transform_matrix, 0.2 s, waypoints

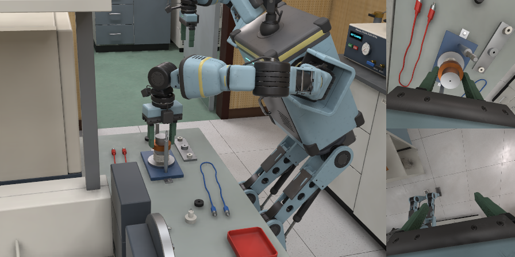R 305 -421 215, 0 0 -100, 0 -100 0, 110. L 585 260 84, 1 1 -100, -99 -15 -1, 56. Base. Camera 901 1500 716, -29 -86 -42, -95 30 4
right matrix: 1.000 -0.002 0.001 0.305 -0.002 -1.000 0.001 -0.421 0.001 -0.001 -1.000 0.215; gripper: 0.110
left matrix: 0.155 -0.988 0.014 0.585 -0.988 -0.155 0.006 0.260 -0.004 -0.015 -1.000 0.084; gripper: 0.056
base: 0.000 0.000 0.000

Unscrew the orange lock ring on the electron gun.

right matrix: 1.000 -0.002 0.002 0.305 -0.002 -1.000 0.001 -0.421 0.002 -0.001 -1.000 0.215
left matrix: 0.163 -0.987 0.011 0.585 -0.987 -0.163 0.006 0.259 -0.005 -0.011 -1.000 0.085; gripper: 0.047
